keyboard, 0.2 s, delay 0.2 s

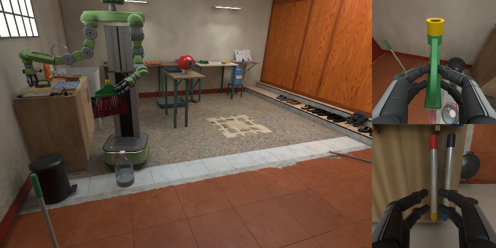R -1315 425 1806, 1 100 0, 34 0 -94, 19, tips 18 -19 146, 18 16 146, -18 16 145, -18 -17 145. L -510 392 1541, -70 50 -51, -55 7 83, 5, tips 18 10 146, 18 -11 146, -18 -20 146, -18 19 146. Base. Camera 1347, 1 39 92, 100 -2 0

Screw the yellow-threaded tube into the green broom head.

R> a6 f21 s2 z5 L> x5
